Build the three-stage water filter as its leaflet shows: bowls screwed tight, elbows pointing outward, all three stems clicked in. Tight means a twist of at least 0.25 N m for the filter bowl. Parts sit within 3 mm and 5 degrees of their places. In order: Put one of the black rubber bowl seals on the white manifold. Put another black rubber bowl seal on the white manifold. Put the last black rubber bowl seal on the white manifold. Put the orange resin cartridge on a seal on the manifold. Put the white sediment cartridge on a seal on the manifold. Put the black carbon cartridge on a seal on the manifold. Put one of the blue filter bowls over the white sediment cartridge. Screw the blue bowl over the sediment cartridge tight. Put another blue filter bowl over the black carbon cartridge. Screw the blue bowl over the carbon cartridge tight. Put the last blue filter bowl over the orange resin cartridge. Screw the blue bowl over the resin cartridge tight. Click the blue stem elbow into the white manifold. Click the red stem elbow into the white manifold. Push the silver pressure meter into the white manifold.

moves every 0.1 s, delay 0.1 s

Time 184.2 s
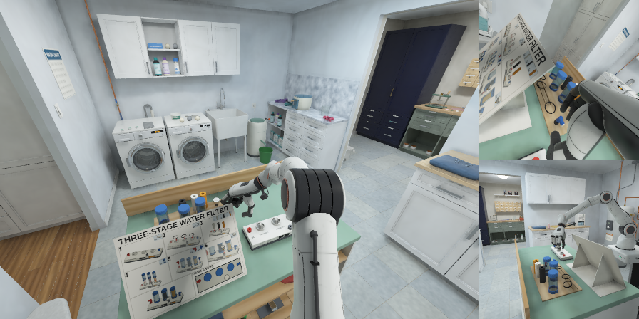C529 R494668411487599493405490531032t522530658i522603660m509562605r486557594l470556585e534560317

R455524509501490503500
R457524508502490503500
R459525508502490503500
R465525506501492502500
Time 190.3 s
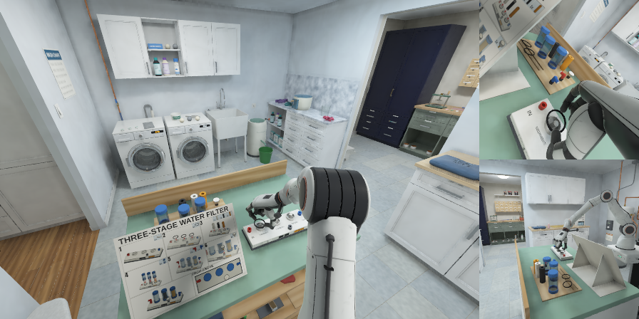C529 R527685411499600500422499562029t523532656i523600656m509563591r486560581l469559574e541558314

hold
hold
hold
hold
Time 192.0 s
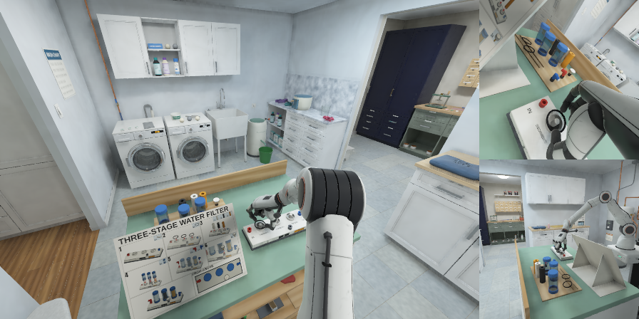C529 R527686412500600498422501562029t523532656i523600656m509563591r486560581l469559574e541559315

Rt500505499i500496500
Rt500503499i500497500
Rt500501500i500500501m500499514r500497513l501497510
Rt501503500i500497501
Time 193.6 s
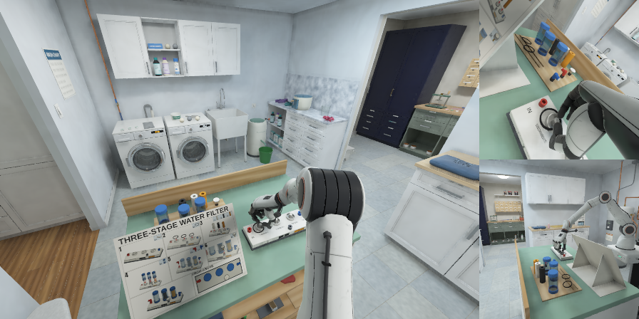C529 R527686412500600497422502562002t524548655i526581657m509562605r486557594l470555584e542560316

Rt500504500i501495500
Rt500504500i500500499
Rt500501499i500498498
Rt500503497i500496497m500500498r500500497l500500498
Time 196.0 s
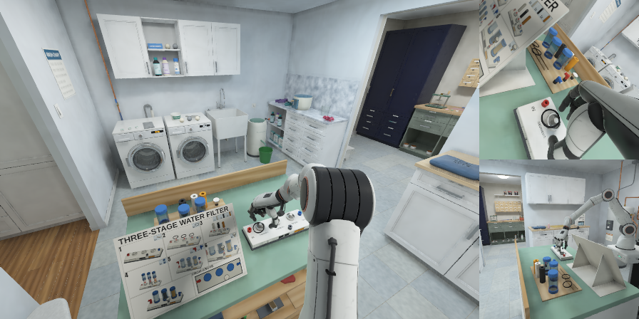C529 R529679407506600501416505554044t520523672i521614676m509562605r486557593l469555584e540555310

R506491475503486491500
R507492476503487491500t502500500r500500501
R506493479502489493500t502499500
R504494484501491495500t499499500
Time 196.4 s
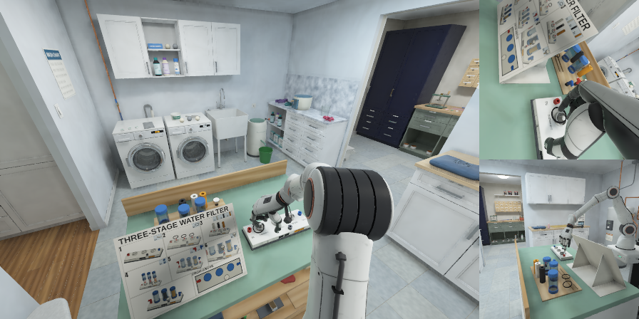C529 R532675398518598509408513537047t523520676i521614678m508562606r486557594l469555584e538550301

R503496490500494496500
hold
hold
hold
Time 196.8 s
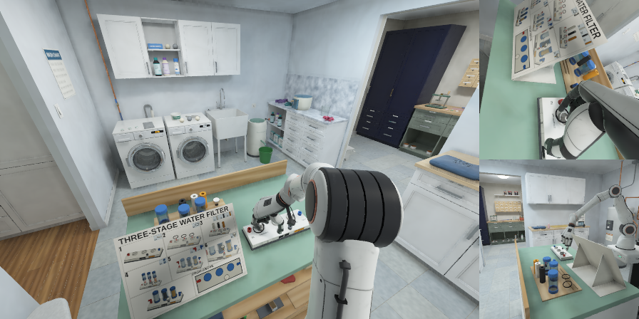C529 R533674394522597512406517531048t521519677i521614678m508562606r486557594l469555584e538548297

hold
hold
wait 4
R501503499501499500500
R501506498
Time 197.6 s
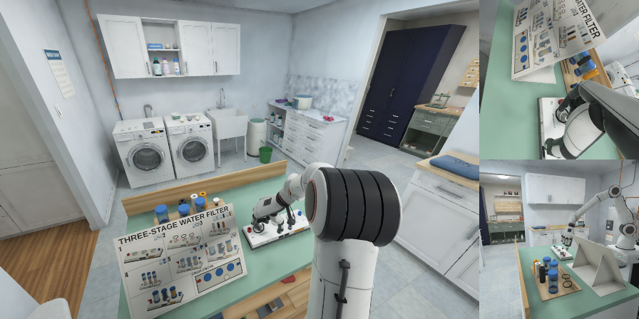C529 R533674395522597512406517530048t521519677i521614678m508562606r486557594l469555584e538548298

R500508498
R500509499
R500510499
R500510499
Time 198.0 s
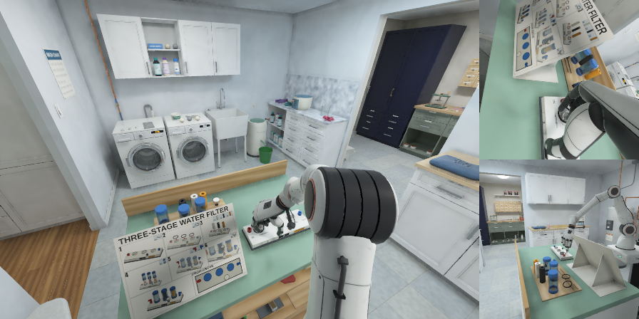C529 R533678394522597512406517530048t521519677i521614678m508562606r486557594l469555584e538549299

R500510499
R500509499
R500505499
hold
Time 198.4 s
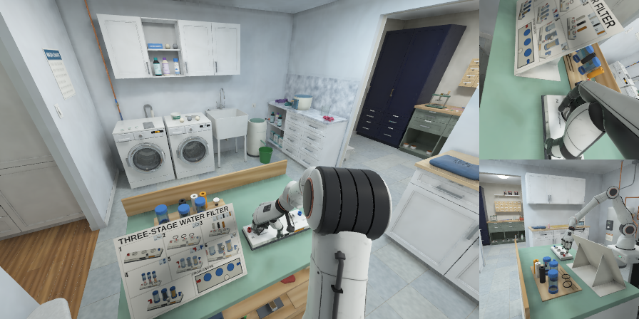C529 R533682394521597512406517530048t521519677i521614678m508562606r486557594l469555584e538550301

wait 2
R501499501
R501499502
R501499503
R501499503
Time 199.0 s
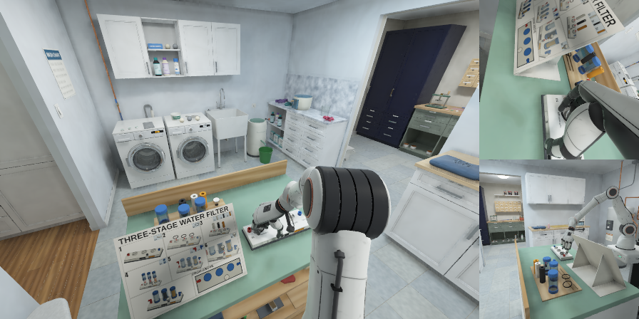C529 R533683395521597512406517530048t521519677i521614678m508562606r486557594l469555584e539551302

R501499503
R502499502
R502499502500499500500
R501499502
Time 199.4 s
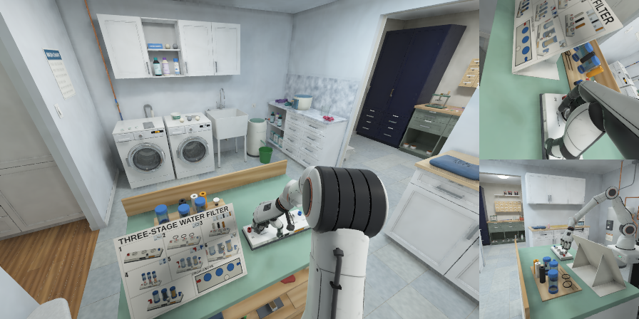C529 R534682397521597512406517530048t521519677i521614678m508562606r486557594l469555584e539551303

R501499503
R501499503
R501499503
R501499502
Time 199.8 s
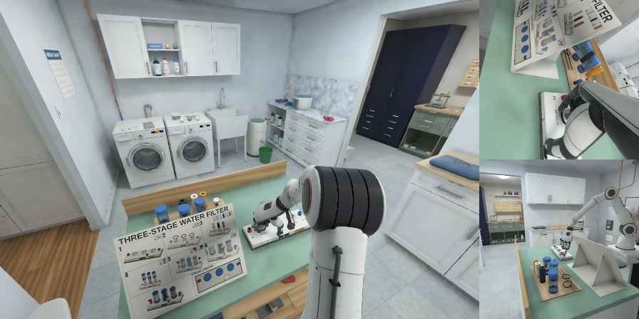C529 R534682398521597512406517529048t521519677i521614678m508562606r486557594l469555584e539552304

R500499499
Ri499501500
hold
hold
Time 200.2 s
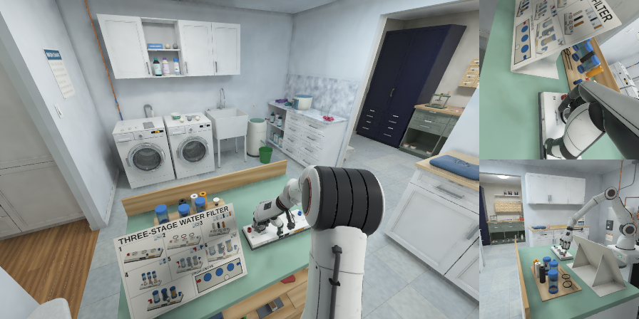C529 R534682398521597512406517529048t521519677i522614678m508562606r486557594l469555584e539552305

hold
hold
R500497498500501500500
R500494497
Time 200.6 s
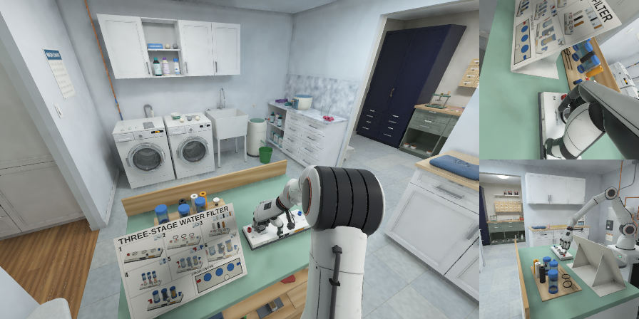C529 R534682398521597512406517529048t521519677i522614678m508562606r486557594l469555584e539552304

R500488497
R499483499500500501500
R495484508498501505500
R491489518496501508500
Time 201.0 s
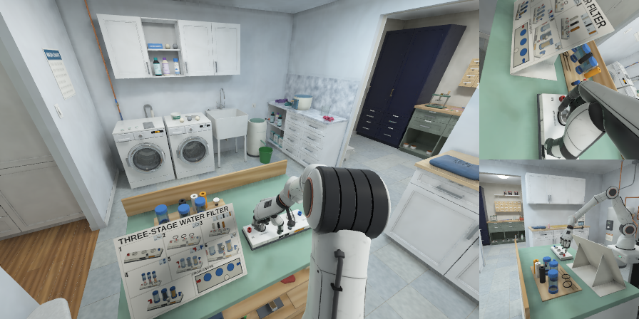C529 R534677398520597512406516530048t521519677i521614678m508562606r486557594l469555584e539551303

R489497524494500511500
R488501525493500512500
R490503521495501510500
R492502514497501507500
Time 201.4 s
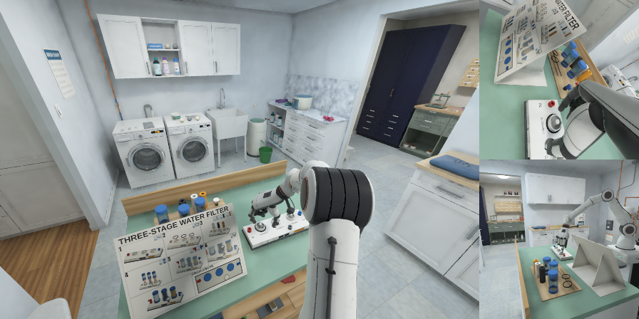C529 R529676407507600503405505530048t521519677i521614678m508562606r486557594l469555584e541557312

R496500506499501504500
R499499502
hold
hold
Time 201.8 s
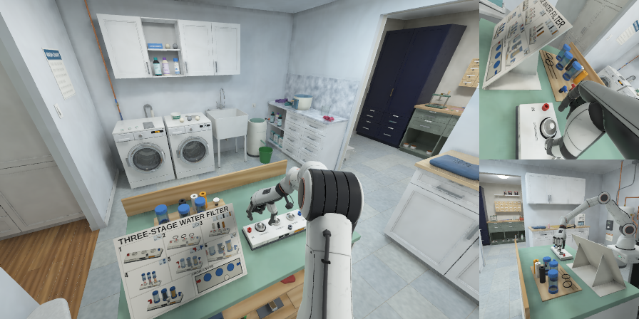C529 R526676411500600500405500531048t521519677i521614678m508562606r486557594l469555585e542561317

hold
hold
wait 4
R502498503498497497500
R505497508495493494500
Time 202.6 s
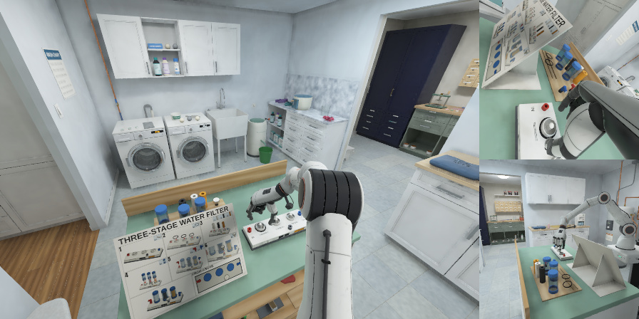C529 R526676411501600500405501530048t521519677i521614678m508562606r486557594l469555585e542561317

R506496512493490492500
R508496514493489490500
R509495515492489489500
R509496515492488489500
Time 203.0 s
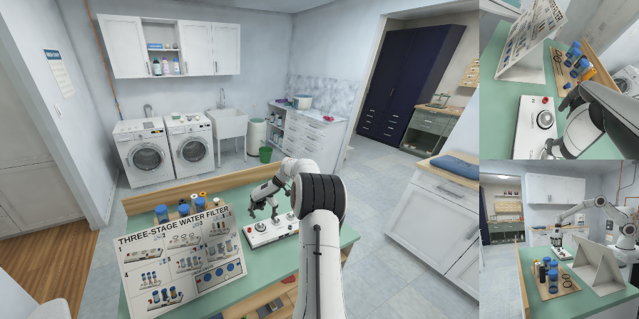C529 R531675416514599492402515515048t521519677i521614678m508562606r486557594l469555585e541568325

R508500514493489489500
R507504512494491490500
R505508508495493492500
R504512505496495495500
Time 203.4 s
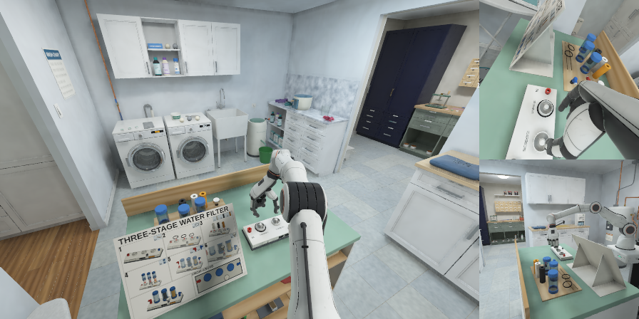C529 R535675422530594485405530498048t521519677i521614678m508562606r486557594l469555585e539582336

R502513502
R501512501500499499500
R500507499
hold
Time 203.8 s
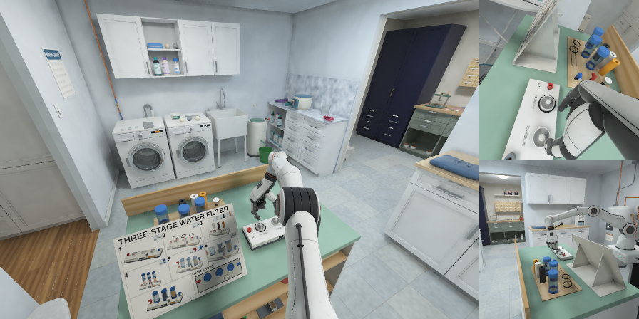C529 R536680423533593484406533494048t521519677i521614678m508562606r486557594l469555585e538589340

R500499499
hold
hold
R500499497
R500499496
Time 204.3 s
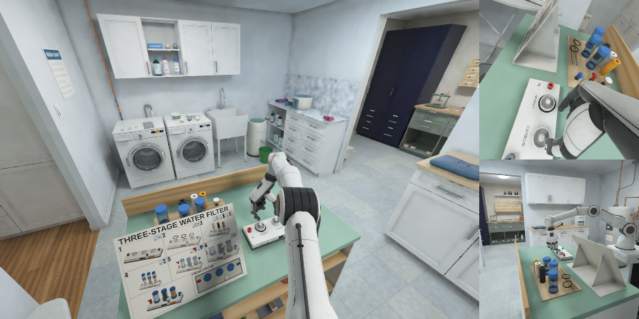C529 R536681423534593484406533494048t521519677i521614678m508562606r486557594l469555585e538589340

R500499495500500499500
R500499495
R500499495
R501498495
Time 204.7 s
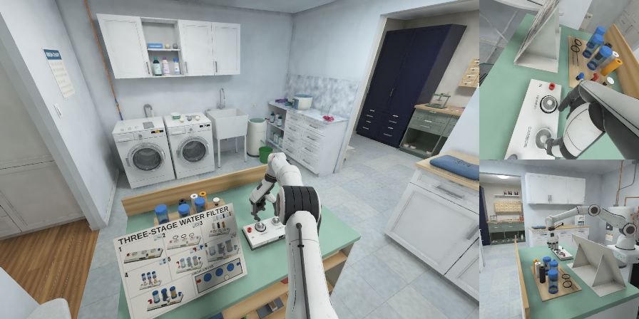C529 R536681421534592484406534494048t521519677i521614678m508562606r486557594l469555585e538586338

R500499495
R500499495
hold
hold
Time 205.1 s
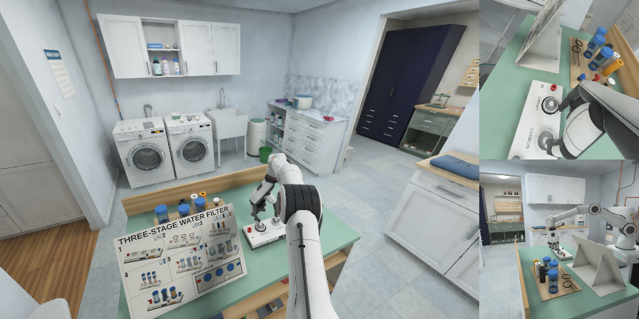C529 R536681420534592484406534494048t521519677i521615678m508562606r486557594l469555585e538585337

Ri501499500
hold
R500499499
R500499501
R500497503
R500493503
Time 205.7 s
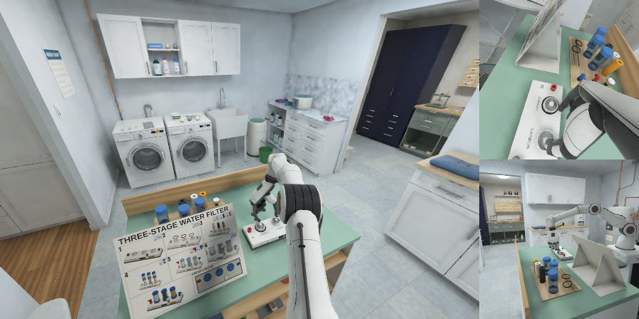C529 R536681420534593484406534494048t521519677i521614678m508562606r486557594l469555585e538585338

R500488501500499501500
R498484496501499503500
R495483492503499507500
R491489486505499511500
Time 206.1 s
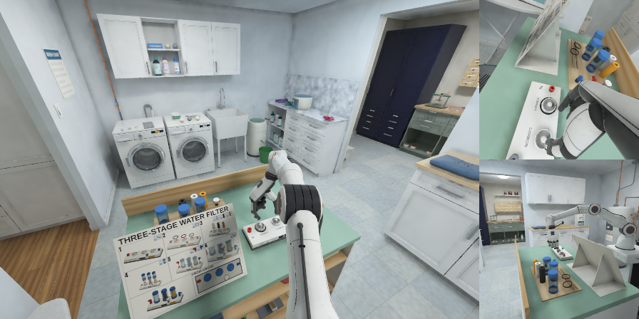C530 R535676421532593485405532494048t521519677i522614678m508562606r486557594l469555585e538584337

R489499482506499514500
R489504481507499515500
R490504483507499515500
R491503485505499513500
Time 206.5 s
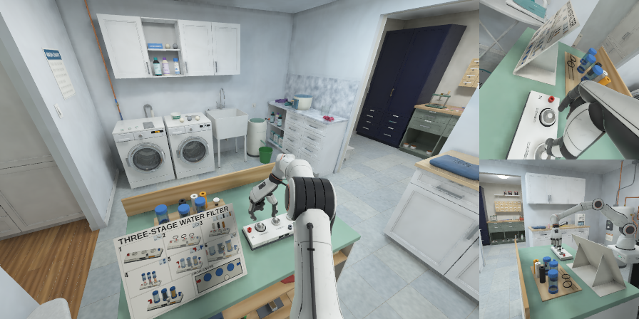C529 R530675415515599494401514494048t521519677i522614678m508562606r486557594l469555585e541573329

R494502489504500510500
R497501494502500506500
hold
hold
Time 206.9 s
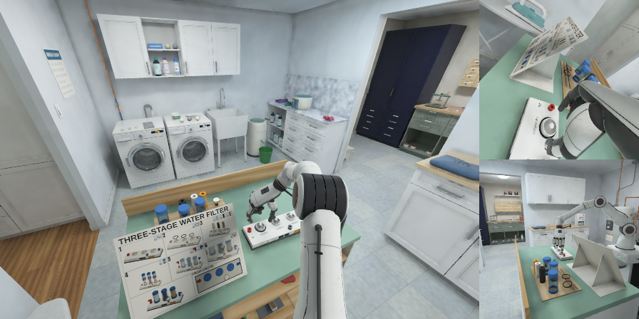C529 R526676411500600500400500493048t521519677i522614678m508562606r486557594l469555585e543569326

hold
hold
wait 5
R486495499500505499500t501503496i500494491
R472491500500510498500t501509489i501489482
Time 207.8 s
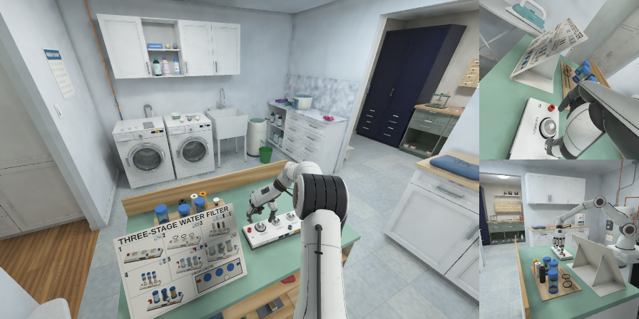C529 R526676411500600500400500494048t521519677i522613678m508562606r486557594l469555585e542568325

R459487500500513498500t501510483i500496491
R452485501500516498500i500498492
R448483501501517498500i500500499
R447481502501518498500t501504496i502493492
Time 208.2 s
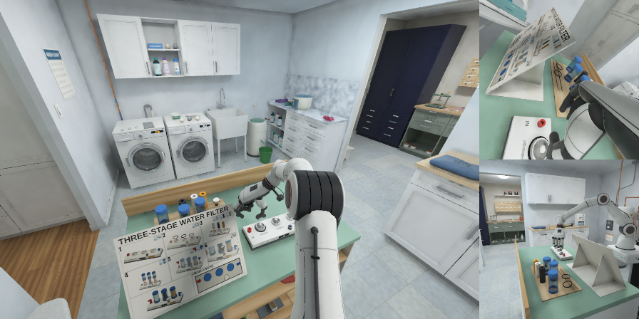C529 R508671412503600498401504516032t522530660i522604663m508562606r486557594l469555585e533561318

R448481503501518498500t500500499i500499498
R447481505501518498500i500501499
R447482504501518498500
R447482504502518498500
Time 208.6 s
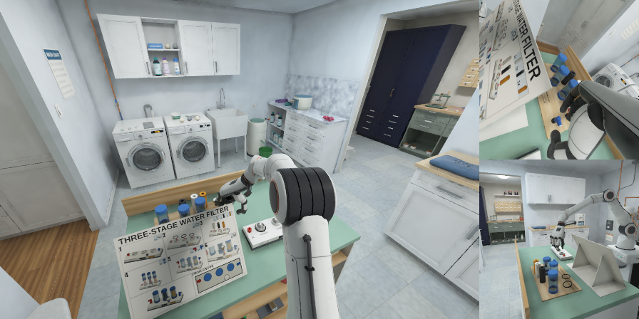C529 R488665413507600497408507538030t523531658i523602660m508562606r486557594l469555585e526558313

R449483502502518498500
R449484500501518498500
R449488497501518498500
R451491494501518497500
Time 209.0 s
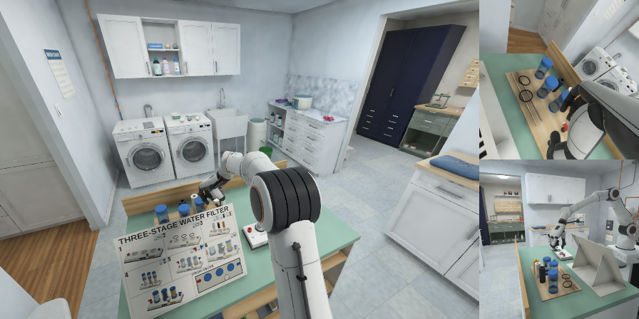C529 R466658415510599494422511562032t522530658i523603660m508562606r486557594l469555585e517556309

R452494490501517497500
R453496488502517498500
R456500487502518498500
R460503486501518497500
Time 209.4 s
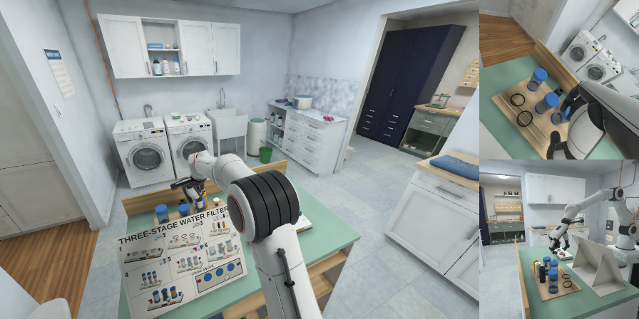C529 R446656412512599492442514581032t522530658i523603660m508562606r486557594l469555585e508556306

R463507486500517497500
R467511487501517497500
R472514488501517497500
R476516489500517497500
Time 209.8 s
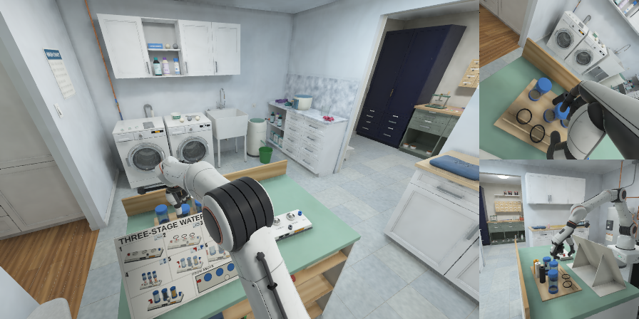C529 R429659406513599489467515593032t522530658i523603660m508562606r486557594l469555585e498561306

R481519491500518497500
R485522493500518497500
R488525493500517497500
R491527495500516497500
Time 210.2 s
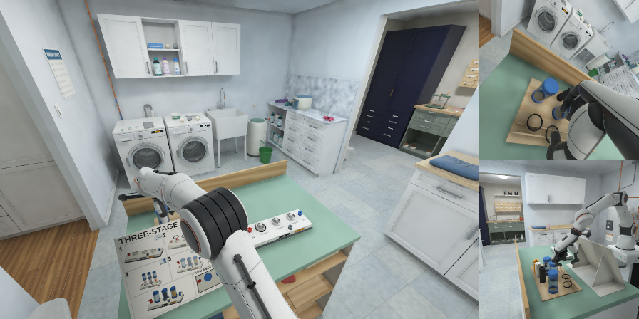C529 R420668402513598485498516599032t522530658i523603660m508562606r486557594l469555585e485571309

R493531496500517497500
R495534496500516497500
R498532497500512498500
R500526498500507499500
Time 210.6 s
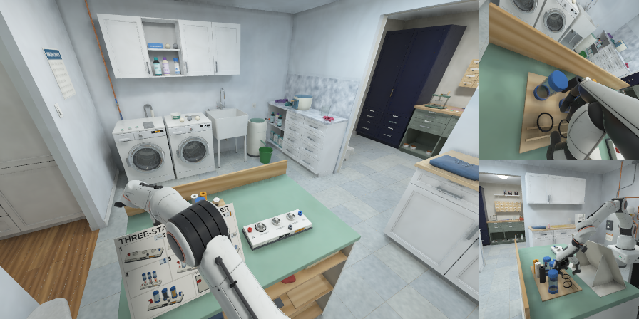C529 R417680401513597482520516597032t522530658i523603660m508562606r486557594l469555585e478580312

R501514499500503499500
hold
hold
hold
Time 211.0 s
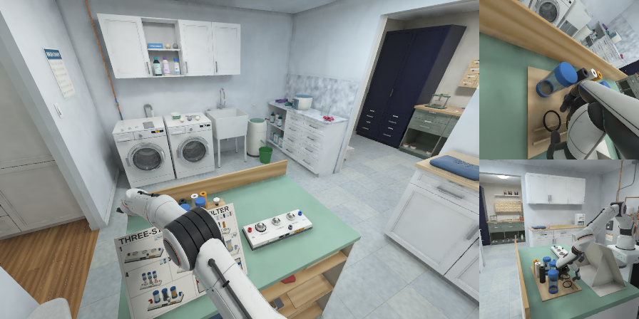C529 R416688401513597480527515595032t522530658i523603660m508562606r486557594l469555585e476585314

hold
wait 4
R502498499
hold
hold
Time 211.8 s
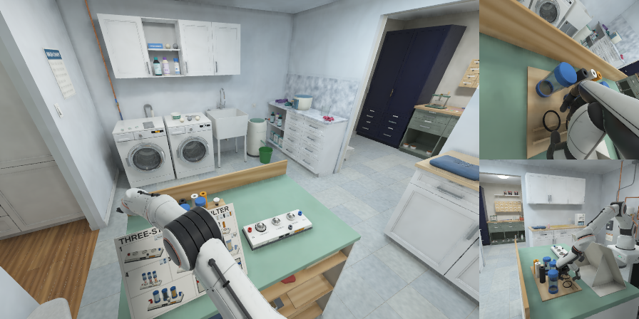C529 R416688401513597481527515595032t522530658i523603660m508562606r486557594l469555585e476585314

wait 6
R500507502501502500500
R500514504501503499500
R500514502
R500508500500501500500
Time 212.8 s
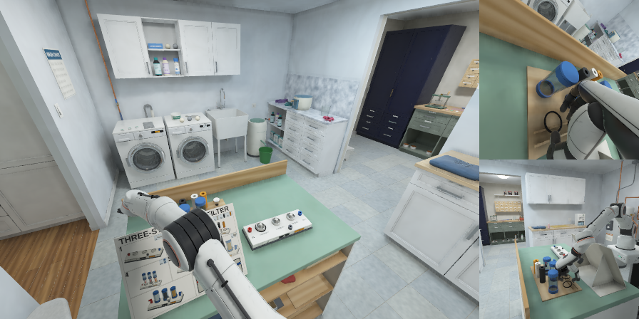C529 R416691402514597481529514594032t522530658i523603660m508562606r486557594l469555585e474588315

R501504499
R501504499
R501502499
Rt501503496i501497496
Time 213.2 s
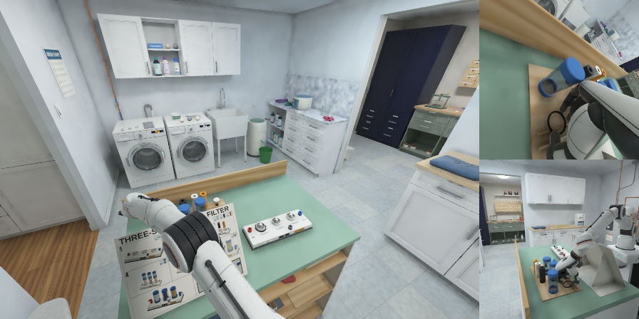C529 R416694402513597481530514594032t522530658i523603660m508562606r486557594l469555585e474590315

R502501499t501505496i501495496
R502502499i501495497
Rt500500502i499500500
Rt500502502i500497500m501500497r499501498l501500498
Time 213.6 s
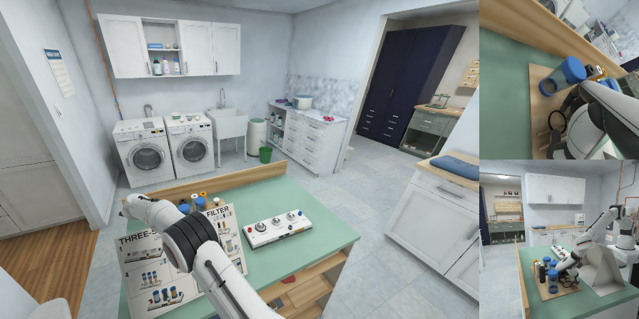C529 R416695402513597481530514594029t523532655i523601657m508562606r486557594l469555585e474590315

Rt500503501m501499495r500500496l501501496
Rr500500496
Rm500500495r500500496l501501496
Rm500500495r500500496l501501497
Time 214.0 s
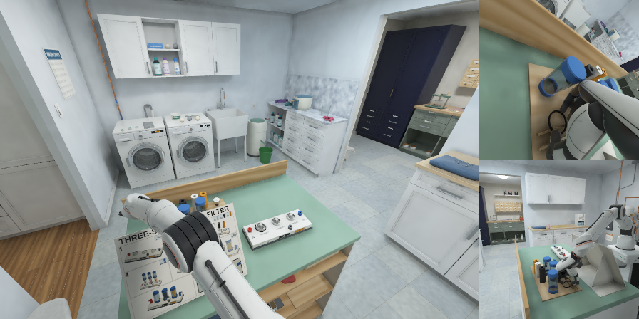C529 R416695402513597481530514594028t523532657i523601657m509561601r486557590l470556581e474590315

Rr500500496l500501497
Rm500500496r500501496l500501497
R501498498
R501488498m500501497r500501497l500501497
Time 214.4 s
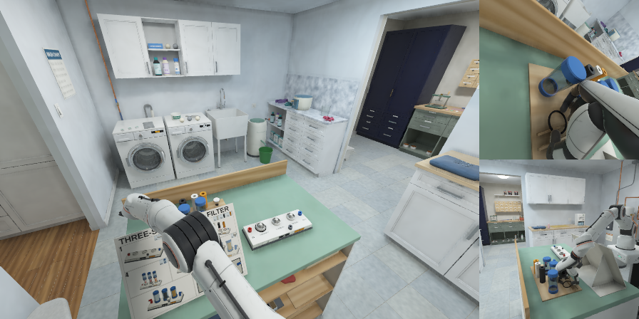C529 R416694402513597481530515594028t523532657i523601657m509561596r486557586l470557577e474590315

R501474498501499500500
R502459497501497500500t500504499i501497499m500501497r499502498
R504452496501495501500
R510449496501492502500
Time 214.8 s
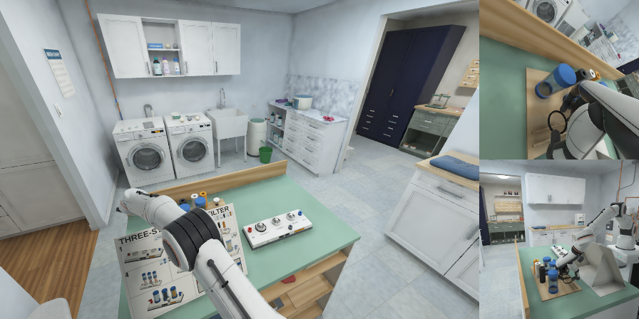C529 R416682401514597482528514595029t523532657i523601657m509563592r486559582l469558574e477581312

R517451497502489502500
R528458502502487503500
R538468508502486503500
R545481514502487503500
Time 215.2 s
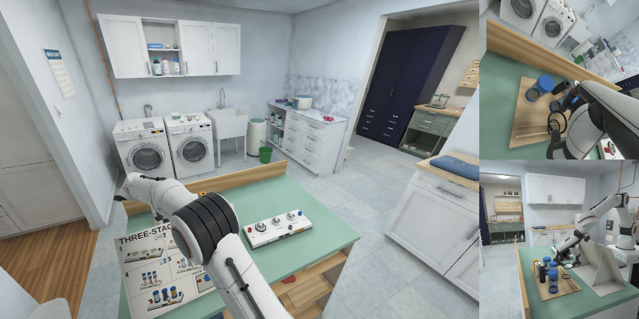C529 R423665401513598487512511599029t523532657i524601657m509563591r486559582l469558574e487568306

R549489517502488503500
R550495519502490502500
R548499520502491502500
R548502520502492502500
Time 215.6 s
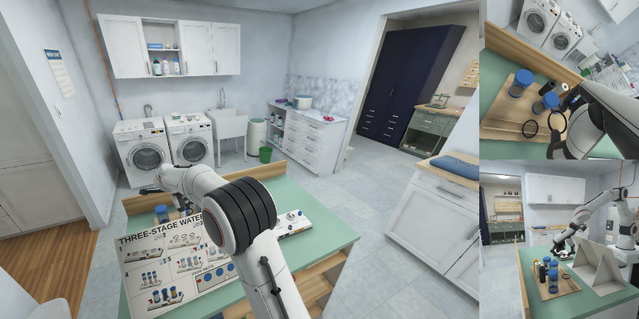C529 R445660409511599492492509599029t523532657i524601657m509563591r486559582l469558574e503556303

R549503520502493502500
R548504518502493502500
R550505518502493502500
R550506516502494502500
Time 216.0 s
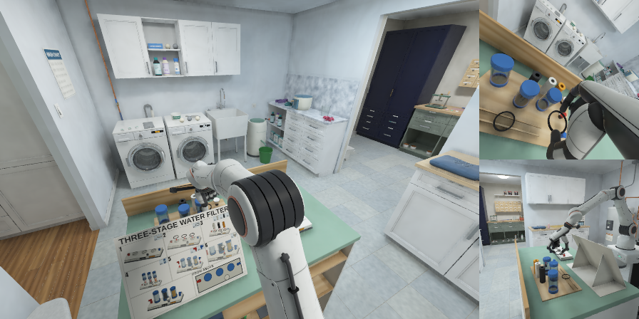C529 R463662417510599495481506598029t523532657i524601657m509563591r486559582l469558574e511554304

R550507514501495502500
R551507510501495501500
R552507506502495501500
R552507500502496501500
